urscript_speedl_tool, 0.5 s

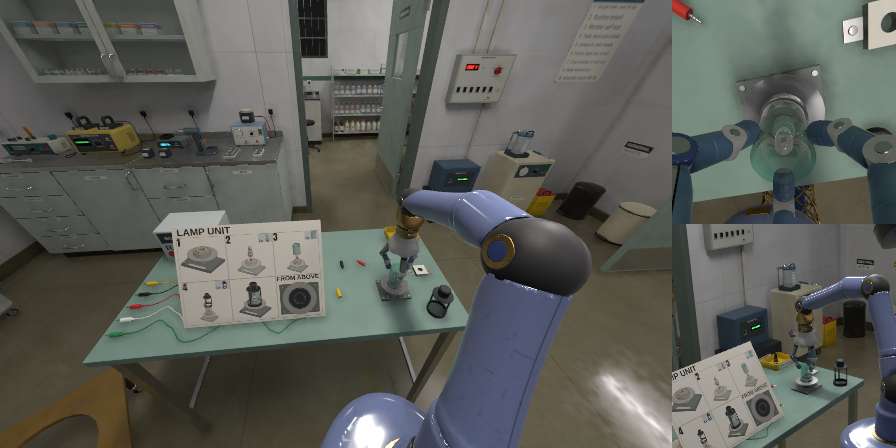R 198 543 495, 0 100 0, 81 0 -59, 41, tips 0 -29 146, 24 14 146, -25 14 146. Camera 1466, 0 59 81, 100 0 0

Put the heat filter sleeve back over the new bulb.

speedl(in_tool([0.000, 0.000, 0.001, 0.00, 0.00, 0.00]), a=5)
rq_move(154)
set_thumb([0.000, -0.036, 0.007])
set_index([0.041, 0.024, 0.010])
set_middle([-0.034, 0.021, 0.009])
